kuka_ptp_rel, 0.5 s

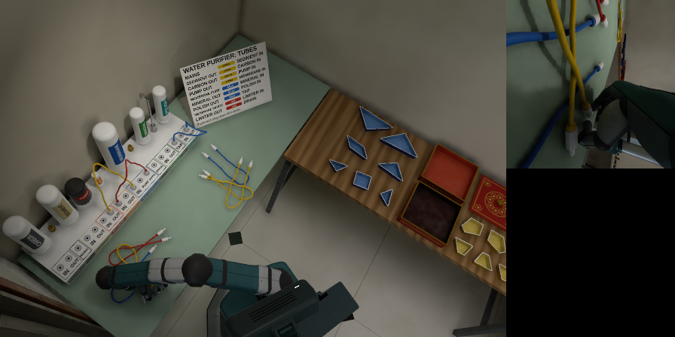R joints -55 50 75 106 122, 290 365 3, -66 -6 -75, 13 -99 -4, 13, tips 17 27 106, 17 67 108, 6 44 75. Torso joints 480. Base. Camera -12 351 1580, 32 -33 -89, -56 -82 11

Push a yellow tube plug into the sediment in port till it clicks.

PTP_REL {A1 1.31, A2 2.59, A3 -4.74, A4 1.90, A5 0.11}
